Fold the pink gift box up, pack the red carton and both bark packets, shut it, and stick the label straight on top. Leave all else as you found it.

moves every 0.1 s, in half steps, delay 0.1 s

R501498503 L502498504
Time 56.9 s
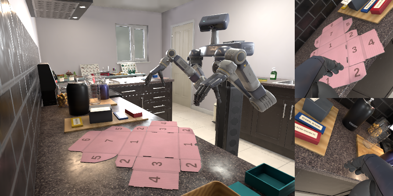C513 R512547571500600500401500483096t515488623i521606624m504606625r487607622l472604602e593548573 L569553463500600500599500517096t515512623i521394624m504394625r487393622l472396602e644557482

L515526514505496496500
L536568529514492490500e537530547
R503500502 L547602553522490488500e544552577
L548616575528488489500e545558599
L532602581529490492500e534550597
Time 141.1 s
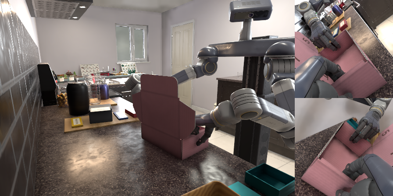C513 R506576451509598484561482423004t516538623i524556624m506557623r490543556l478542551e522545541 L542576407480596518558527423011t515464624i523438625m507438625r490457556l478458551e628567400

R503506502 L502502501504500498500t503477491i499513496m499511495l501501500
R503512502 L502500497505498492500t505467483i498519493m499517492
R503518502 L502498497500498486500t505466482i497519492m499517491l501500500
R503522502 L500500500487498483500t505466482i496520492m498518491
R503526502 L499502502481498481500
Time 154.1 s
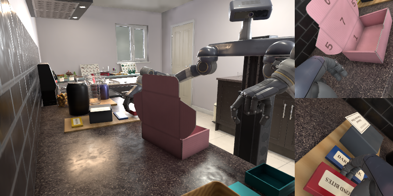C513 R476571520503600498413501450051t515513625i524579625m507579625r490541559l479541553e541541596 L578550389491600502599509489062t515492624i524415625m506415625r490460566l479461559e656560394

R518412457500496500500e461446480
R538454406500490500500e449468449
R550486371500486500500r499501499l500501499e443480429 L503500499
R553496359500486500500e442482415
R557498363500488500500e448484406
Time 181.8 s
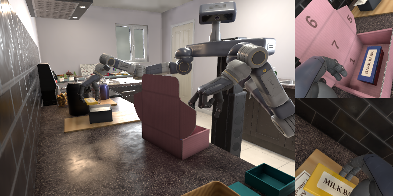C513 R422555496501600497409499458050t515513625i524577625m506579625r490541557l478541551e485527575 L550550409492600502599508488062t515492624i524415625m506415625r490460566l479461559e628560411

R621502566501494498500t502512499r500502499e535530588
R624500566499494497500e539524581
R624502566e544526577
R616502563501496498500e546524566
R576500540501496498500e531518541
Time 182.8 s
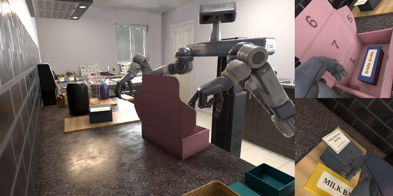C513 R464556518501600497412500452050t515513625i524577625m506579625r490543556l478541551e499536604 L550550409492600502599508488062t515492624i524415625m506415625r490460566l479461559e628560411

hold
R502496504
hold
hold
hold
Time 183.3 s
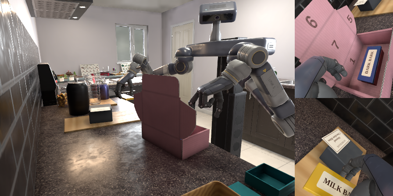C513 R465555519502600497412500452050t515513625i524577625m506579625r490543556l478541551e499536604 L550550409492600502599508488062t515492624i524415625m506415625r490460566l479461559e628560411

B499503502
B495513511
B490528522
R511494493 B485541532
B483548537
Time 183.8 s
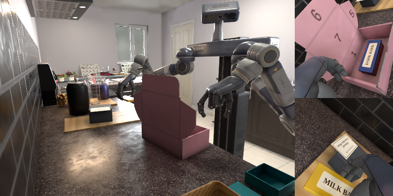C513 R473556504502600497415500447050t515513625i524577625m506579625r490543556l478541551e503536590 L564550400492600501599508494062t515492624i524415625m506415625r490460566l479461559e643560406

B483548538
B485542533
B489530524
B494514512
hold
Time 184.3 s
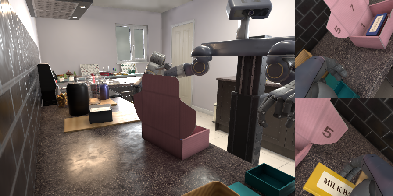C513 R494555476501600498421500439050t515513625i524577625m506579625r490543556l478541551e512536568 L595550382491600501599509504062t515492624i524415625m506415625r490460566l479461559e669560398

hold
hold
hold
hold
hold
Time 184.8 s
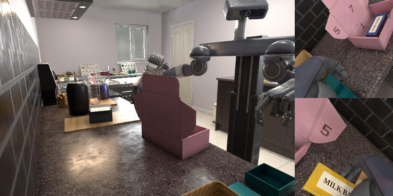C513 R492555477502600497421500438050t515513625i524577625m506579625r490543556l478541551e512536567 L594550383492600501600508504062t515492624i524415625m506415625r490460566l479461559e671560398

hold
hold
hold
R532502456
R565504411
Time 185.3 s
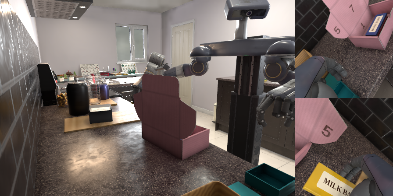C513 R495556474502600497421500439050t515513625i524577625m506579625r490543556l478541551e511536564 L594550384492600501600508504062t515492624i524415625m506415625r490460566l479461559e671560398

R577506392e459478387
R576506394e469476384
R575506398e481484380
R574506400t502512499i498492499e494486374
R574508400500498500500e505488378
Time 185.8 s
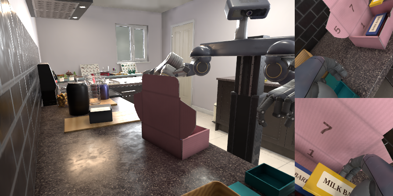C513 R515558445502600498421500439050t515513625i524577625m506579625r490543556l478541551e504531531 L594550383492600501600508504062t515492624i524415625m506415625r490460566l479461559e671560398

R569514404e516492387
R546542434e516514432
R520568468e513532475
R504568493e507536504
R501552503e504528509
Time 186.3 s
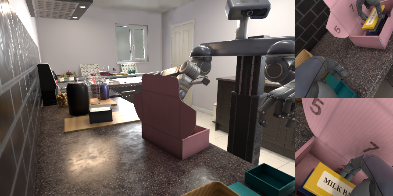C513 R525570429502600498422500438050t516513625i523577625m506579625r490543556l478541551e507534515 L594550383491600501600508504062t515492624i524415625m506415625r490460566l479461559e671560398

R500526504
R501506503
hold
Rt500513499m501498500
hold
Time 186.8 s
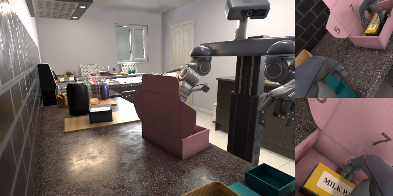C513 R525574429502600498422500438050t516513625i523577625m506579625r490543556l478541551e508536515 L594550383491600501600509504062t515492624i524415625m506415625r490460566l479461559e671560398

hold
R499500502
R499502502
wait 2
Rt501509499i500494499
Rt500503500i500498500m500499500
Rt500499500i500501500m500501500
Rt500498500i500502500m500502500
Rt500497500i500503500m500504500
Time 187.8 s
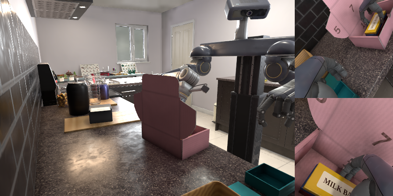C513 R524574429502600498422500438053t515511625i523579626m507580625r490543556l478541551e508536515 L594550383491600501600508504062t515492624i524415625m506415625r490460566l479461559e671560398

Rt500496500i500504500m500505500
R499498502t500494500i500508500m500507500r500498504l500500503
Rt500496500l500499503
Rt500498500i500504500m499503500r500498507l501498506
Rr500499504l500499504
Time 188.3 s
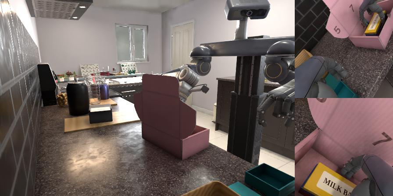C513 R524574429502600498422500438066t515506625i524587626m507587626r490542559l478541553e508536515 L594550383491600501600508504062t515492624i524415625m506415625r490460566l479461559e671560398

Rl500500503
Rr500500502l500500502
R502492504
R506458509r500500502
R510422514497498501500r500500502l500500501e492466497
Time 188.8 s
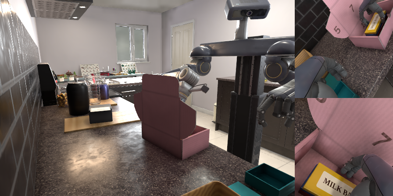C513 R524574429502600498422500438067t515505625i524587626m506588625r490541564l478540558e508536515 L594550383491600501600508504062t515492624i524415625m506415625r490460566l479461559e671560398

R506406520487484499500e486466527
R496406526476470497500e482488567
R485420531467460496500l501499501e488520599
R480436532460454496500e502544614 L494498510
R478444531457450497500 L464504532498500503500
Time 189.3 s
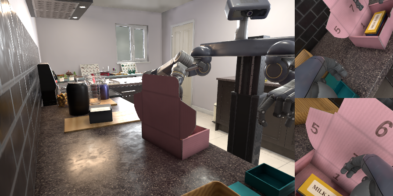C513 R524550434507598479439487422067t515505625i524587626m506588625r490541566l479539559e505535534 L594550383491600501600509504062t515492624i524415625m506415625r490460566l479461559e671560398

R479444529457450497500 L433508555499498506500
R477444530457450497500 L419510565499498506500
R471442527457450497500 L417510566499498506500
R467440519457450497500 L417510566499498509500e450502485
R461438509459452498500 L420512563499498509500
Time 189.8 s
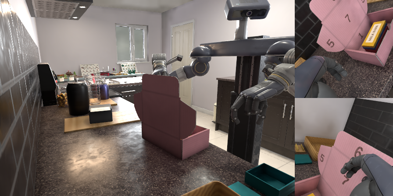C513 R518533440526582449478454414067t515505625i524587626m506588625r490541566l479539560e513551551 L575553398487599500599513505062t515492624i524415625m506415625r490460566l479461559e658562394

R452442489469466500500 L432522552
R445448468484482499500 L445532539500500504500
R443454455493492500500 L456538529
R448460456e473448448 L462538523
R468476473500500500500 L479524515
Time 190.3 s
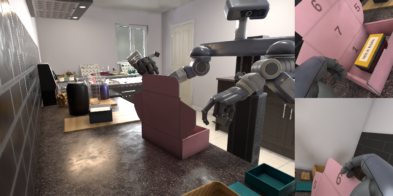C513 R504520434539571442495438422067t515505625i524587626m506588625r490541566l479539560e509548539 L559560409483599499598517506062t515492624i524415625m506415625r490460566l479461559e649565395

R491492492
hold
hold
hold
hold
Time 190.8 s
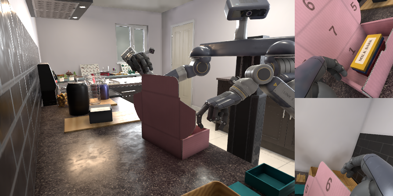C513 R500517431539571442495438422067t515505625i524587626m506588625r490541566l479539560e507543536 L556563411482598499598518506062t515492624i524415625m506415625r490460566l479461559e648567397

R503500499 L501500498
R503500499
hold
R502500501
hold
hold
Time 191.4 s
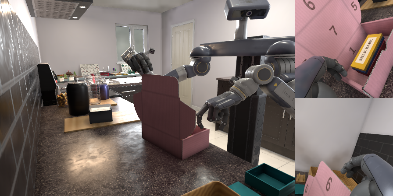C513 R500517430539571442495438422067t515505625i524587626m506588625r490541566l479539560e507543536 L556563411482598499598518506062t515492624i524415625m506415625r490460566l479461559e648567397

R496518495501500498500 L501510498500502500500
R487538490504502498500 L501520498
R491544492504502498500 L501522498
R498538499498500503500 L502518501
R506524506479500527500e521542511 L502512501
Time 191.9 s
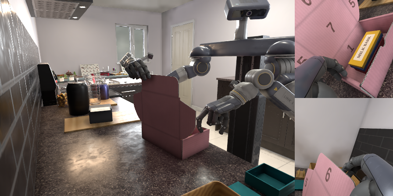C513 R498526429539572442495439421067t515505625i524587626m506588625r490541566l479539560e509548535 L556567410483598499598517505062t515492624i524415625m506415625r490460566l479461559e650570400

R511512509459500550500e534562514 L502508501
R516504512456500555500e539566510
R519502514459500550500e541560507
R519504514463500548500t499502500i500499500m500498500 Lm501499501
R518508513464500546500t498508500i500496500m500496500r500500498l500501498
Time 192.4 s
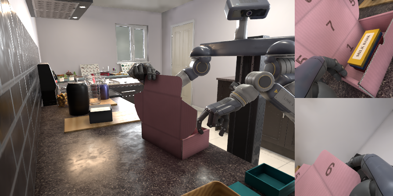C513 R501527431511559420525420445068t519505625i523588626m506588625r490541566l479539560e517561538 L556568410482598499598518505063t515492624i524413625m506415625r490460566l479461559e651571401

R518512513464500546500t496512500i501494500m500494499r500500497l500500497 Li500502501
R518514513463498548500i501494500l501500497 Li499503501
R516518512465498544500t495507500i501496501m500499500r500500497l501500497 Li499504501
R514522508468498539500t495501499i501498500m500502500r500500497
R512526507473498535500t495498499i501499500m500503500l500500498e534526495 L502504501499500497500i499505500
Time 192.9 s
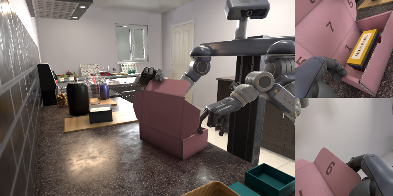C513 R505530434490528404560425472057t519513625i523587626m506583625r491541561l479539556e533577535 L556568410481598499598519505064t515492624i524412626m506414626r490460566l479461559e651571401

R508530505478498528500t496496500i501499500m500503500r499501498l500501498 Li499505500
R507534504487498518500t497494500i501500500r499501499l500501499 Li499506500
R506536501497498505500t498494500r500500501l500501501
R504538500512498489500t499495500i501499500m500501500r500500502l500500502 Li499506500
R504540500524498473500r500500503l500499502 Li499506500
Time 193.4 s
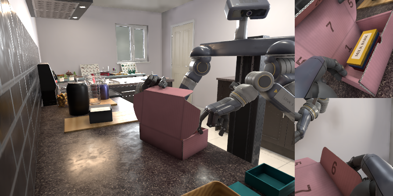C513 R506536435488517402568430479065t516508624i523590625m506586625r490541560l479540555e539581535 L556568410482598499598518505063t515492624i524413625m506415626r490460566l479461559e650571401

R504538498530498462500m500502500r500499506l500499504
R503530499530498462500i501496501r500499506l500499504 Li499507500
R509506524521498478500r500499506l501499502e495496523 Lm500499499
R508482555509500496500i500496500r500500504l500500501 L502500501
R490478581503502521500i500495500r500500501 L505476496497504501500
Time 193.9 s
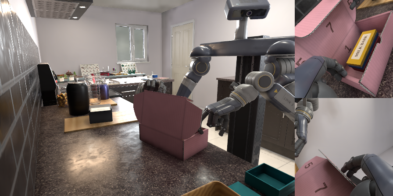C513 R507541442495539408550422464068t515506625i524590626m506588625r490540568l479539559e541582541 L556568410482598499598518505063t515492624i524414625m506415625r490460566l479461559e650571401

R469488591501502543500i500494500r500500499 L506450487492508505500m500499500
R449496586501504555500r500500498 L499446471477520518500i500499500m500500501e516478482
R436502573500504557500i500497500 L494462456462534531500i501496500
R423508548500502552500i500502500e458468521 L494472449456540536500i501495500
R414512524501502548500 L495476447458540537500
